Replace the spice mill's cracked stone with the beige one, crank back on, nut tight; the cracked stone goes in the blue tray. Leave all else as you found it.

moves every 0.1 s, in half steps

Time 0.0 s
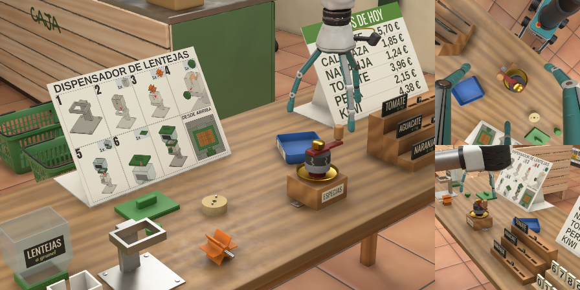C525 R558650622500600500429500430175t500404700i583548700m417548700e642587648

R501498497
R495502493500488500500t500506500i495497500m505497500
R486508487500468500500t500512500i490494500m510494500
R477514482500452500500t500512500i490494500m510494500
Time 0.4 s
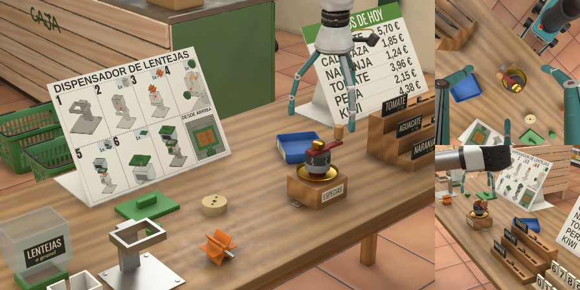C525 R557651621500600500434500425166t500411700i577545700m423545700e641587648

R474516481500446500500t500511500i491495500m509495500
R476518480500444500500t500511500i490495500m510495500
R477518482501446502500t500511500i491495500m509495500
R479522481501450502500t500511500i491495500m509495500
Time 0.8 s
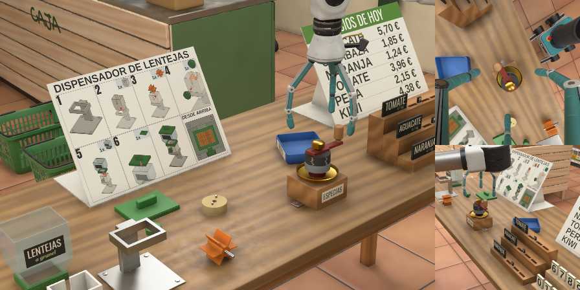C525 R552655618500600500467500406133t500428700i563537700m437537700e635589647

R481524482500456500500t500511500i491494500m509494500
R485528485500464500500t500511500i491494500m509494500
R487530490502474499500t500511500i490494500m510494500
R493532494501484502500t500511500i490495500m510495500
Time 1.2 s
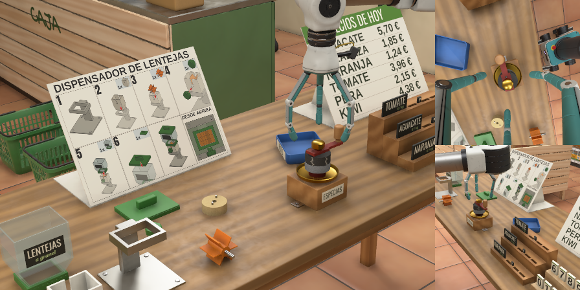C525 R549660616500600500488500401104t500443700i551529700m449529700e632592647

R498534494t500511500i490495500m510495500
R500532496500498500500t500512500i490494500m510494500
R501530497t500512500i490494500m510494500
R500522496t500512500i490494500m510494500
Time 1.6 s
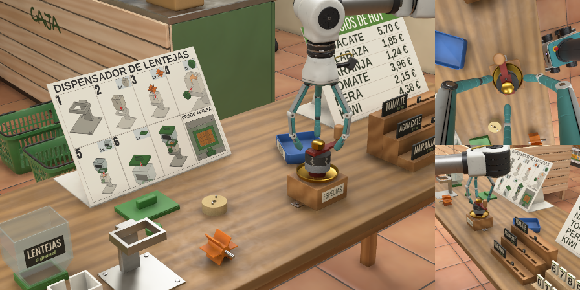C525 R549666616500600500490500401074t500458700i539522700m461522700e632595647

Rt500512500i489494500m511494500
Rt500512500i489494500m511494500
R499498498t500511500i489494500m511494500
Rt500506500i495497500m505497500
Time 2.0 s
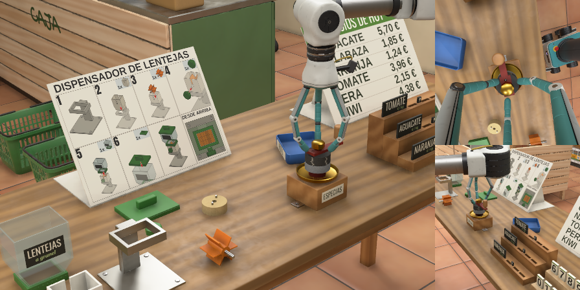C525 R549667616500600500490500401047t500472700i527516700m473516700e632596647

Rt500503500i495497500m505497500
Rt500505499i495497499m505497499
R500496496t500509498i489493497m511493497
R499496494t500499500i499500500m500499500
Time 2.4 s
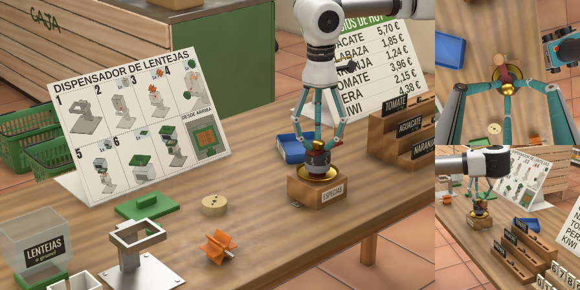C525 R549667616500600500490500401027t500480699i517510698m483510698e632596647

hold
Rt500495501i505503501m495503501
Ri502501500m499501500
R501496497
hold
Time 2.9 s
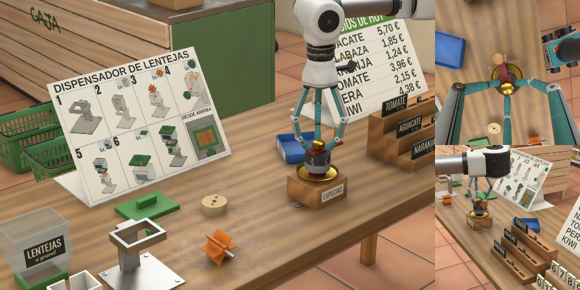C525 R549667615500600500490500401038t500475700i522513699m478512699e631596647

Rt500504500i498498500m503499500
Rt500506500i496497500m504498500
Rm504498500
Rt500505500i496498500m504498500
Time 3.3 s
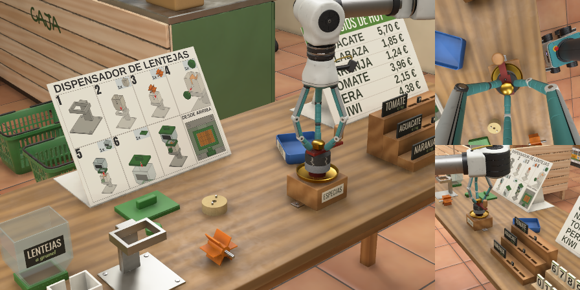C525 R549667615500600500490500401029t500479700i518510699m482511699e631596647

Rt500502499i499500500m500500501
Rt500513496i485492495m514492495
Rt500528488i468481484m533481484
Rt500541481i453473472m547473472
R498498496500496500500
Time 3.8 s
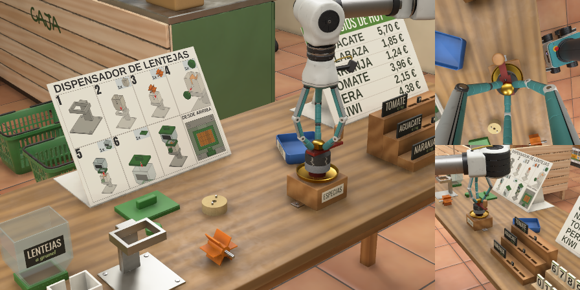C525 R549667616500600500490500401022t500482698i515509698m485509699e632596647

R500496496500484500500i455473473
R500496496500470500500t500537483i455472473
R500496496501462502500
R498496496501462502500e504494500
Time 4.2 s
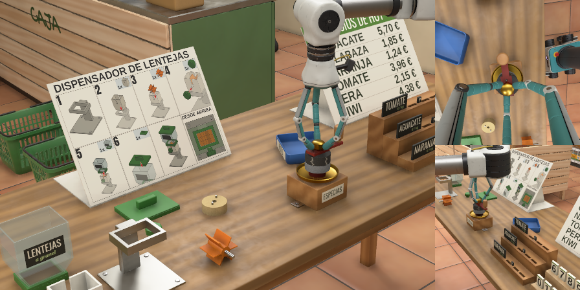C525 R549667616500600500501500400022t500483698i513511698m483508699e632596647

R498496496500472500500i459469474m549476472
Ri461467474m550479472
hold
Ri463465474m552481472
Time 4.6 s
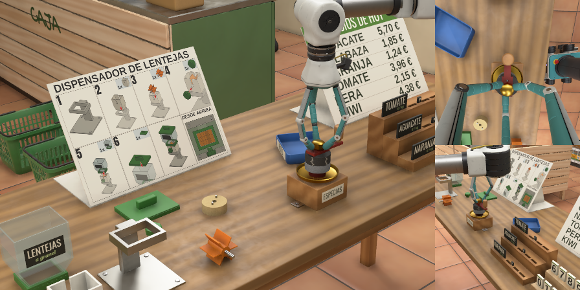C525 R549667616500600499515499401022t500483698i511512698m481506699e632595647

hold
R496496495501494502500t500534486i468466478m548485476
R496496495501478502500t500527490i476470484m541490482
R498496494501454502500t499522492i482472487m536494486
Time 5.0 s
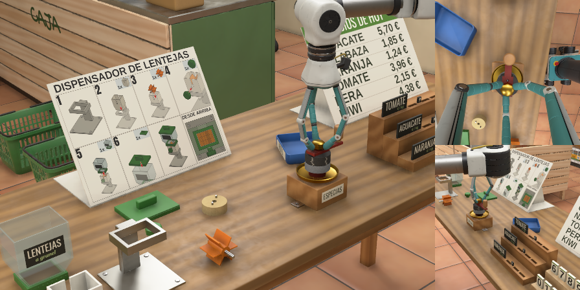C525 R549667616500600500519500402023t500483698i511512698m482506699e632595647

R498496494500426500500t499519494i486474490m532496489
R498496494500406500500t499517495i488476491m529498490
R498496496502402499500t499515496i485481492m523494492
R504496498502412499500t499514496i480492493m512489495
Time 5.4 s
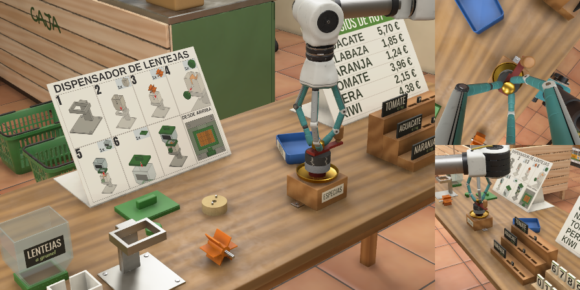C525 R548667615500600500569500428025t500483698i522501698m492515698e631596647

R504496500500444500500t499513496i478498494m507487496
R504496500500474500500t500512497i478498494m506487496
Rm509488495
Rt500511497i482495494
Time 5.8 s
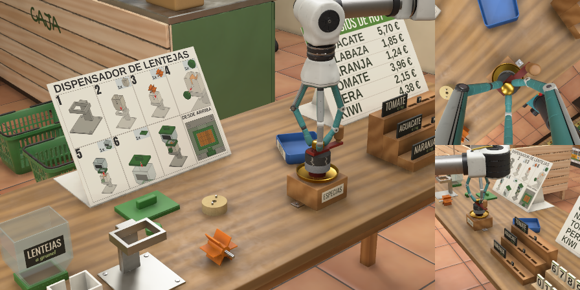C525 R549667616500600500581500441024t500482699i518506699m486511699e632596647

hold
R501498497500498500500
R501496497500466500500i483495495
R501496497500422500500
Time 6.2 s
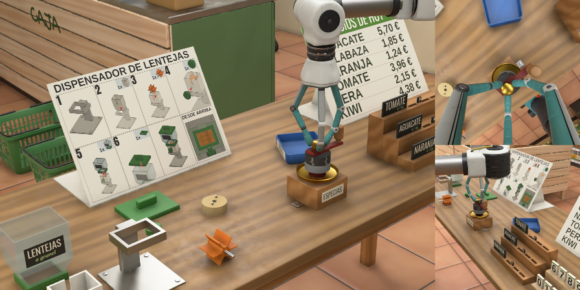C525 R549667616500600500587500451024t500482699i516508699m484509699e632597647

R501496497500386500500
R500496496500372500500e503500501
R500496496500368500500t500511497i486492495m516493495
R500496496500366500500
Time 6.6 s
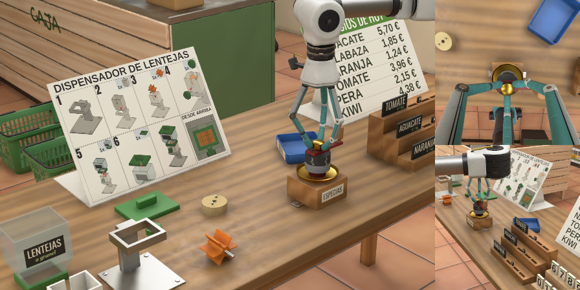C525 R549667616500600500596500527024t500482699i516509699m484509699e632597647

R500496496500366500500
R500496496500366500500
R500496496500366500500
R500498496500366500500e503502501
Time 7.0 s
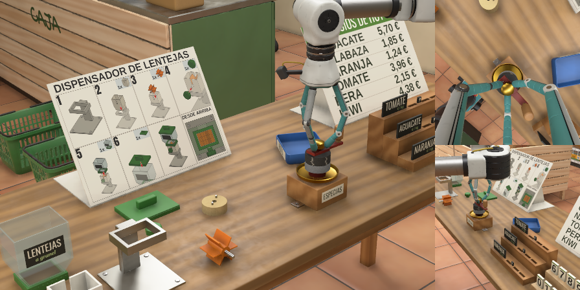C525 R549667616500600500554500584024t500482699i516509699m484510699e631598647

R501496497500366500500
R501496497500366500500
R501496497500366500500i485493495
R501498497500366500500
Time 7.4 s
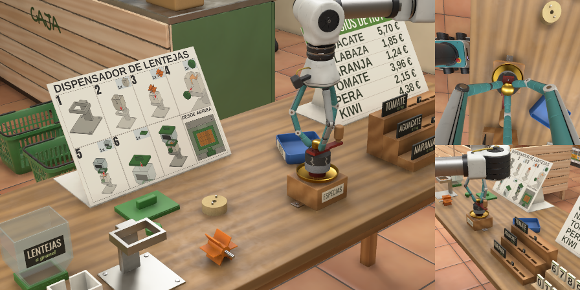C525 R549667616500600500464500593024t500482699i516509699m484510699e631598647

R501496497500366500500e504500500
R501496497500366500500
R499496498500366500500
R499498498500368500500
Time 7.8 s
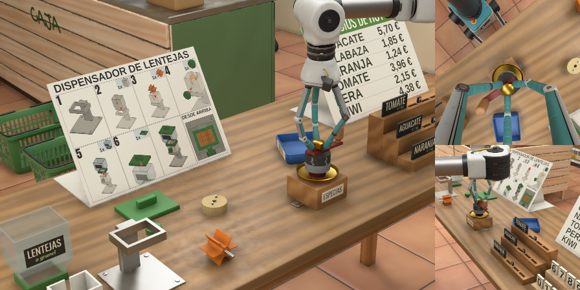C525 R549667616500600500411500546024t500482699i516509699m484510699e631598647

R499496498500398500500
R499496498500444500500
hold
Rt500510497i484493494
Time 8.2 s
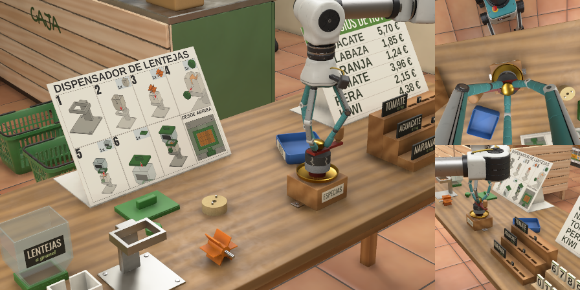C525 R549667616500600500400500503024t500482699i516509699m484510699e632599647

hold
Rt500509497i486494495m514494495
Rt500504499i494497498m506497498
R499498498500504500500t500499500i501500500m499500500
R499498498500508500500i501501500
R501498497500510500500t500499500i501501500m499501500
R501498497500540500500t500498500i501501500m498501500
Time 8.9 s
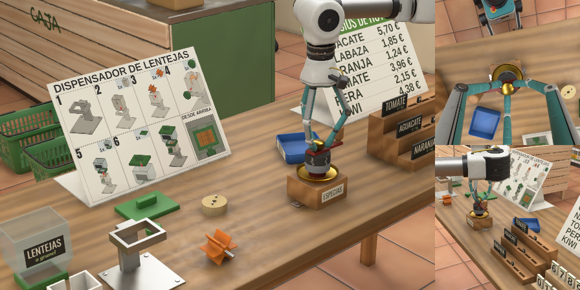C525 R549667616500600500400500507028t500480699i518510699m482510699e631599647

R500498496500580500500t500498500i502501500m498502500e503494501
R500498496500614500500t500498500m498501500
R500496496502628499500t500498500i501501500
R501496497500632500500i501501500
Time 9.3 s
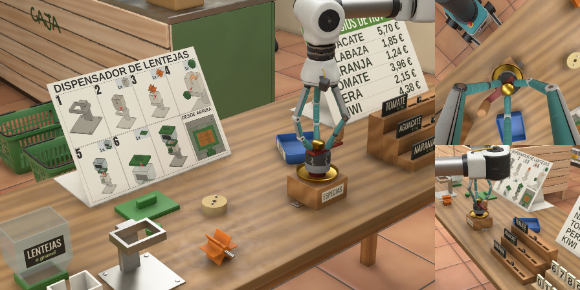C525 R549667616500600500415500553032t500478699i520511699m480512699e632598647

R501496497500634500500
R499498498500634500500
R499496498500634500500
R498498496502634499500e503496501
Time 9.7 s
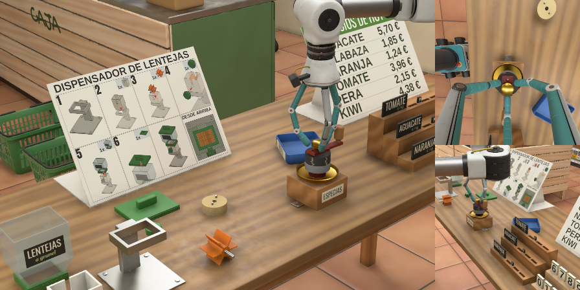C525 R549666616500600500482500598034t500476699i520512699m480512699e632598647

R500496496502634499500
R500496496500634500500
R501498497500634500500
R501498497500634500500e504496500
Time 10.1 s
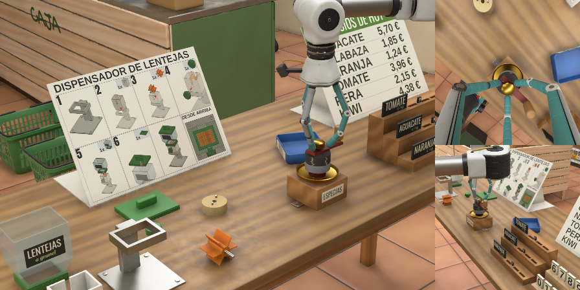C525 R549666616500600500561500579034t500476699i520512699m480512699e632597647

R501498497502632499500
R498496496502632499500
R498498496500634500500
R499498498501634502500
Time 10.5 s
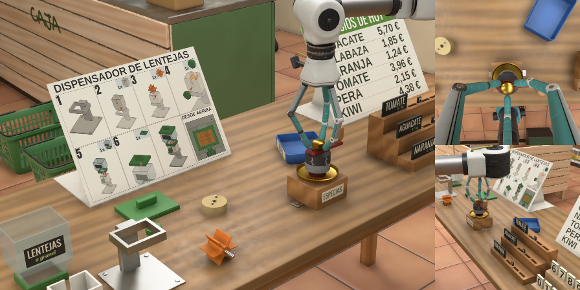C525 R549666616500600500600500499034t500476699i520512699m480512699e631596647

R501498497500634500500e507494501
R501496497500634500500
R499496498500634500500
R499498498500634500500
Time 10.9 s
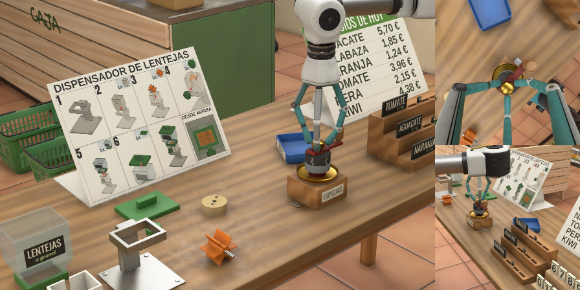C525 R549666616500600500574500432034t500476699i520512699m480512699e632595647

R501498497500632500500
R501496497500632500500
R500496496499634498500
R499496498499634498500e500492500
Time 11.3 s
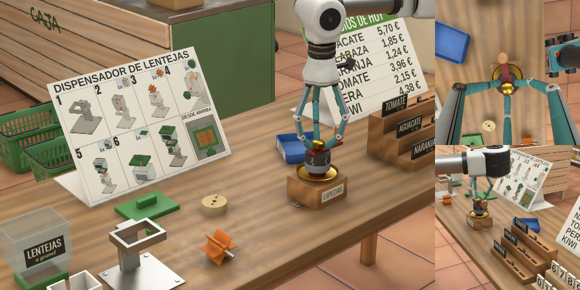C525 R549666616500600500490500400034t500476699i520512699m480512699e632595647

R498498496499632498500
R501498497500600500500
R500498496500556500500
hold
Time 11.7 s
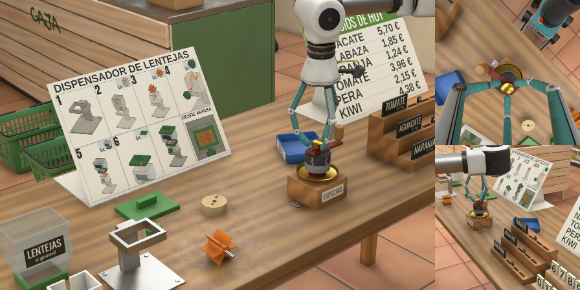C525 R549666616500600500432500426034t500476699i520512699m480512699e632594647

hold
hold
R499498498502496499500m501500500
R499496498502494499500t500504500i496498500m504498500
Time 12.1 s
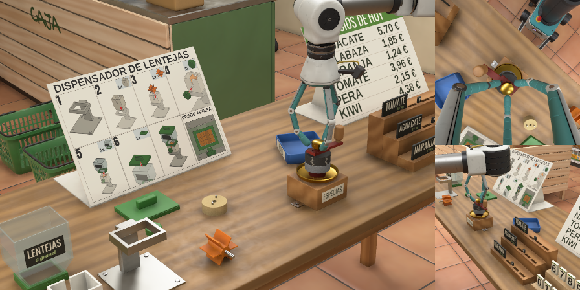C525 R549666616500600500431500427034t500476699i520512699m480512699e632594647

R499496498500492500500
R501498497500484500500t500504500i496498500m504498500
R501498497500446500500t500501500i500499500m500499500
R500498496500402500500t500505499i494496498m507496498
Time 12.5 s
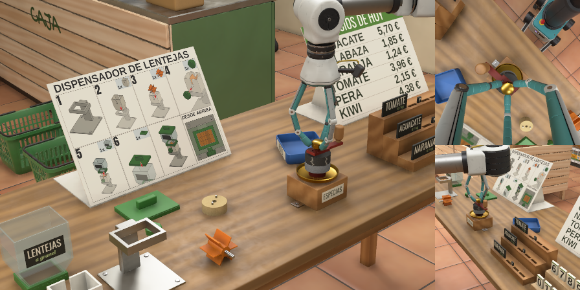C525 R549666616500600500442500419028t500480699i517511700m482510700e632594647

R500498496500370500500t500510497i487492495m514493495
R500498496500360500500t500513495i483490493m519491493e503506501
R501496497501358502500i484490494
R500496496500356500500t500512496m518493493
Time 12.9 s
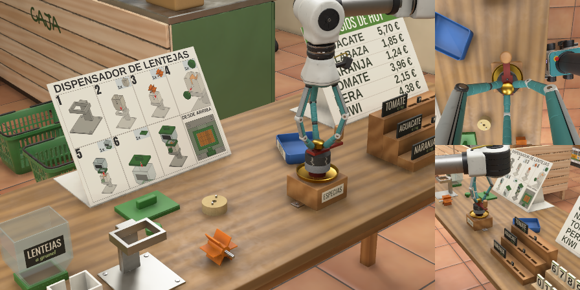C525 R549666616500600500520500402024t500482698i516510699m483508699e632595647

R500496496500356500500m518493494
R500496496500356500500e503504501
R501494497500358500500
R501494497501358502500
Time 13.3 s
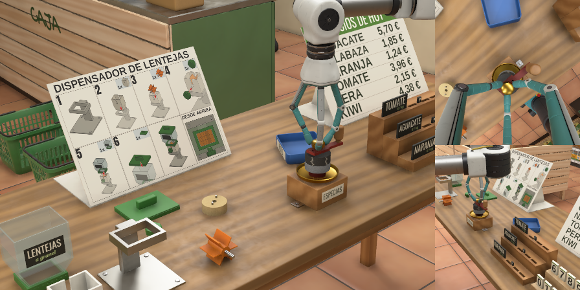C525 R549666616500600500589500454024t500481698i516510699m484509699e631596647

R501496497501358502500
R501496497501356502500e504502500
R501496497500356500500
R501494497500356500500
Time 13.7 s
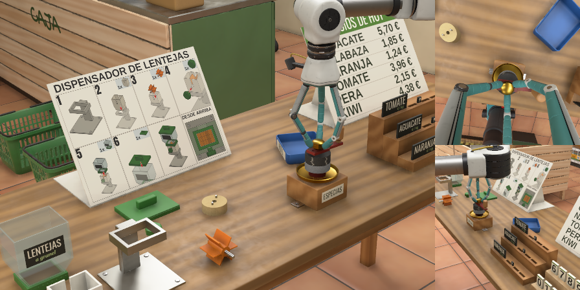C525 R549666616500600500596500530024t500482698i516510699m484509699e632597647

R499496498500358500500
R499496498500358500500
R501496497500358500500i484489494m518493494
R501496497500356500500e503500501
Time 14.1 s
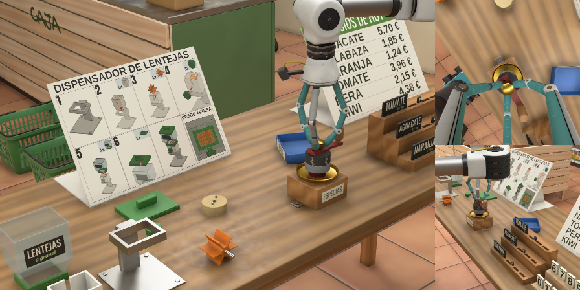C525 R549666616500600500538500593024t500482698i516510699m484509699e631598647

R501494497500356500500
R498494496500356500500
R498496496500358500500
R498496496500358500500
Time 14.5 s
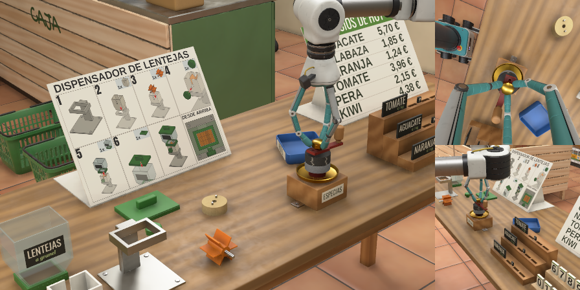C525 R549666616500600500452500588024t500482698i516509699m484509699e631598647

R500496496500358500500e504500500
R500494496500364500500
R500494496500406500500
R500496496500452500500
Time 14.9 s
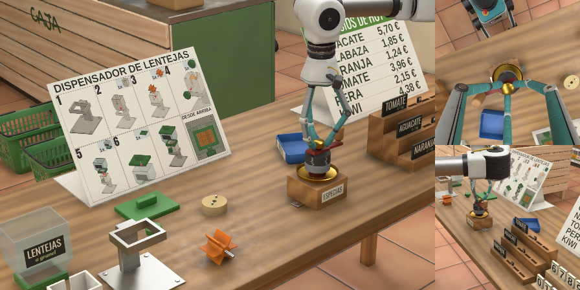C525 R549666616500600500401500516024t500482698i516509699m484509699e632598647

hold
Rt500511497i484490494m519493493
hold
Rt500508498i488493496m514495495
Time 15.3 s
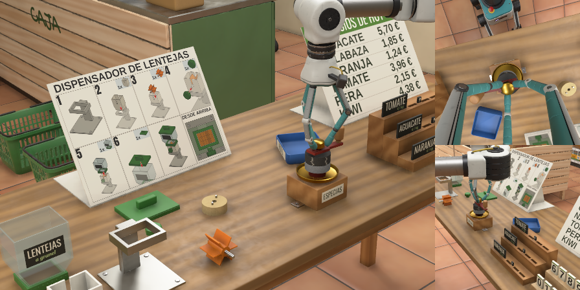C525 R549666616500600500400500510024t500482698i516510699m484509699e632598647

R498496496500504500500t500503500i496497499m505498499
R498496496500506500500t500499500i501500500m499500500
R500496496500508500500t500499500i501501500
R500496496500516500500t500499499i501501500m499501500
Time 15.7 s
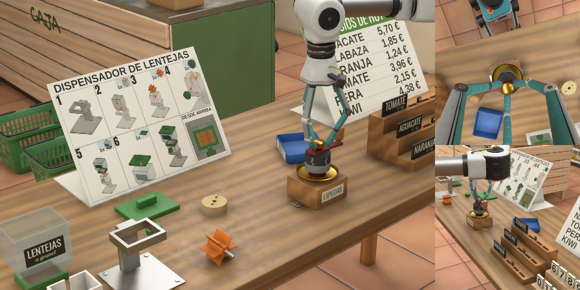C525 R549666616500600500401500513028t500480699i518510699m482510700e631598647

R501496497500554500500t500499500i502501500m499501500
R499498498500600500500t500499500
R499498498500630500500t500499500i501501500
R501498497500640500500t500500499e503496501
